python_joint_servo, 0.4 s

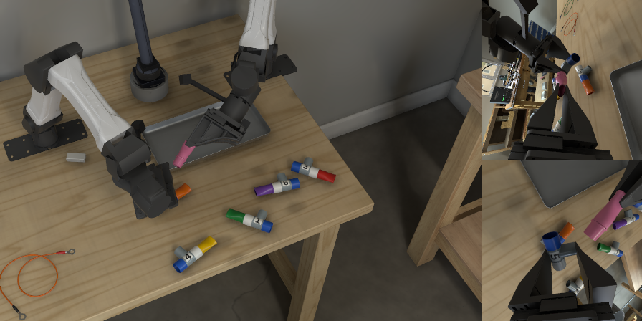R joints 16 26 87 69 62 30, 358 -108 891, -15 45 -88, 27 88 40, 45. L joints 37 -6 146 -27 70 102, 321 -20 939, 48 -79 -38, -48 12 -87, 11. Camera 1245 -395 2139, -54 30 -78, 44 90 4
right.servo_j([0.286, 0.446, 1.522, 1.197, 1.079, 0.519])
right.gripper.move(0.045)
left.servo_j([0.643, -0.098, 2.544, -0.463, 1.213, 1.772])
left.gripper.move(0.011)

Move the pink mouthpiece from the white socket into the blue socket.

right.servo_j([0.227, 0.494, 1.535, 1.181, 0.994, 1.131])
right.gripper.move(0.040)
left.servo_j([0.644, -0.083, 2.537, -0.473, 1.214, 1.775])
left.gripper.move(0.007)
